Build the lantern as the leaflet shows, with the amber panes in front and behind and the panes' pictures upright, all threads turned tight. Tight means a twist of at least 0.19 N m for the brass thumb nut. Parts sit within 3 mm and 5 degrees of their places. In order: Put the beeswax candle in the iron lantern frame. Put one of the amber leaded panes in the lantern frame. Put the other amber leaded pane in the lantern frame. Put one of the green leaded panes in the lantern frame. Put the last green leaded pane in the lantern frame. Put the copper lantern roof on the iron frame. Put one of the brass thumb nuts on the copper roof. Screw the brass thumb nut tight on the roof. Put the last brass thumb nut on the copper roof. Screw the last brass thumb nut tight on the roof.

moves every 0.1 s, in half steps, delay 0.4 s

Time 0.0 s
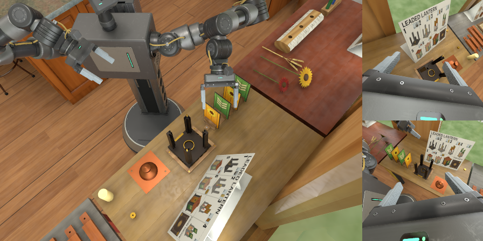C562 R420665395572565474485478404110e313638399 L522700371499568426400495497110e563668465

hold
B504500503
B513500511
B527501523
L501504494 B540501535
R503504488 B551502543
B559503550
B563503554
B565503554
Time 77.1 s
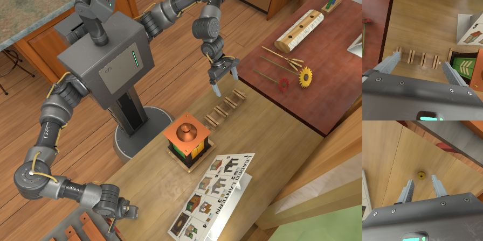C562 R422774283500600500401500511046e369679300 L536726413533590471429503430110e531646489

R502530500
hold
hold
hold
hold
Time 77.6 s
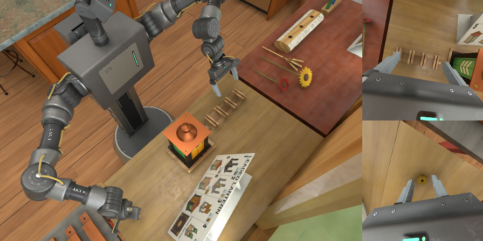C562 R423782283500600500401500511046e371684299 L536726413533590471429503430110e531646489

R498500500500500498460
R498500500500500500460
R500500500500500500460
hold
R500500500500500500470
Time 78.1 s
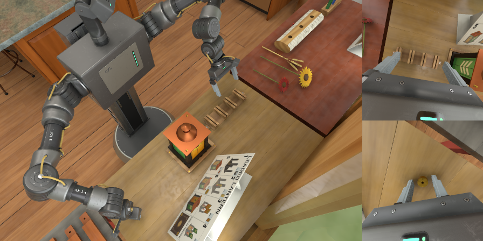C562 R423784283500600500401500511046e371685299 L536726413533590471429503430110e531646489

hold
hold
hold
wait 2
R500478502500498500500 L507486495e492488500
R501454504500492500500 L513470489
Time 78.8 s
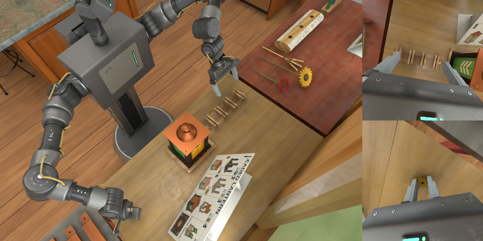C562 R423784283500600500401500511024e371685299 L536726413533590471429503430110e531646489

R508426512500474500500 L520450482498500498500
R513412523500454500500 L523442479
R525400543500430500500e509428516 L530434476497500497500
R536394559500414502500 L533430473
R544392578500402502500 L532432475497500497500
R549396591500400502500 L528440478
R553404598502398502500 L523452481
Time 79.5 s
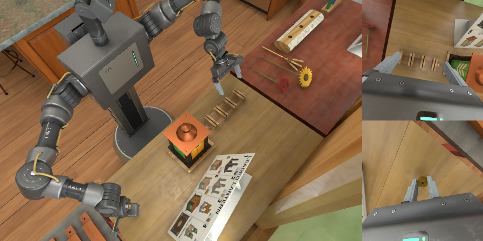C562 R424772285500600500400500495024e370678300 L540718410533590471429504430110e528643489

R558408604502398502500e554424541 L516462483498500498500
R562414606502396502500e559424548 L510478490
R563418611502396502500e562428553
R564428613502398502500e565438556
R568432616502398500500e568440563
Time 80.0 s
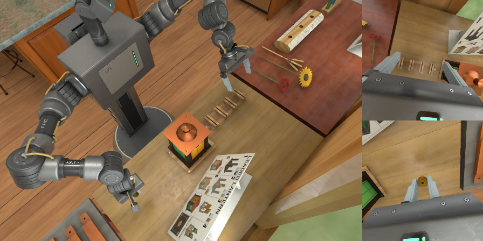C562 R434748303500600499431499428024e376661306 L546704404534589469429503430110e525638487

R569440618502398500500
R571448619502400500500
R575458622502400500500
R577464622502400500500
R580476625502398500500
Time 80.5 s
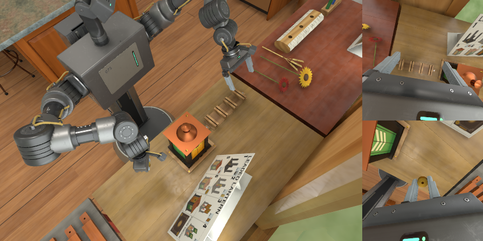C562 R450729329499600499509499400024e391644318 L548701403535588468429503430110e524637486

R583488623502400500500e582480599
R580504617502404500500e580490598
R576516608502410498500e574500591
R564530590502420498500
R553540572502432498500
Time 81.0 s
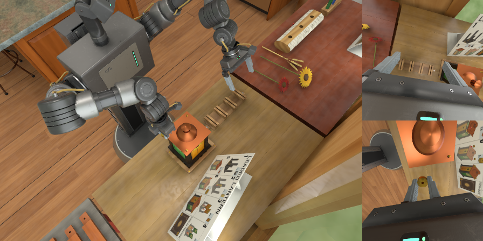C562 R467719357499600499579501439024e410635337 L548701403535588468429503430110e524637486

R540542550500446498500
R529536535500460498500
R516520520500476498500
hold
R500500500
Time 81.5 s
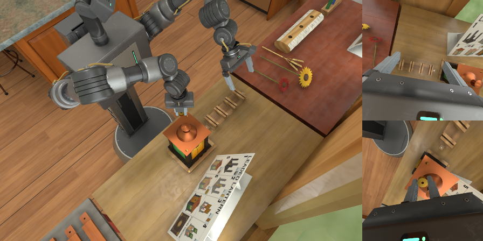C562 R484724381499600500600501505024e427635358 L548701403535588468429503430110e524637486

hold
hold
hold
R498516500
R498530500
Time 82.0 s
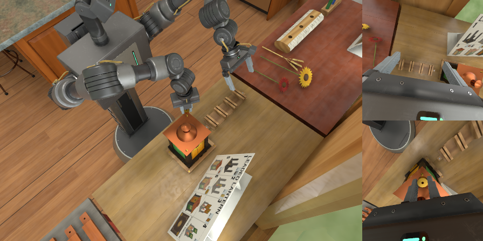C562 R488728386500600500597500524024e431638362 L548701403535588468429503430110e524637486

R498536500
R500530500
R500522500
R500516500
R498514500
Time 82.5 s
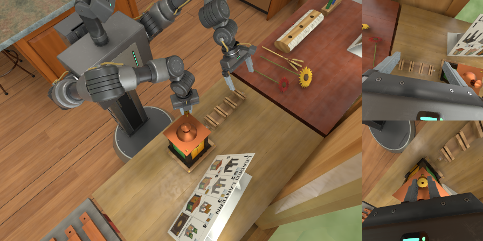C562 R488732385500600500597500524024e432639361 L548701403535588468429503430110e524637486

R498514502
R500510500
hold
hold
R498502500500544500500
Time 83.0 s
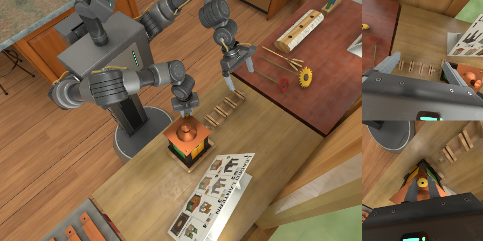C562 R488737385500600500597500524024e434642360 L548701403535588468429503430110e524637486

R498502500500590500500
R498502500500620500500
R498502500500622500500
R498502500500624500500
R498502500500622500500
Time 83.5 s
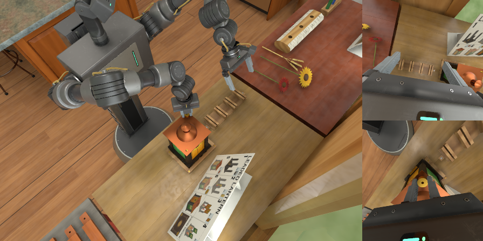C562 R488738386500600500600500509024e435643359 L548701403535588468429503430110e524637486

R498502500500624500500
R498502500500624500500e505520487
R498502500500624500500e501506496
R498502500500624500500e500502498
R498502500500624500500e500500500
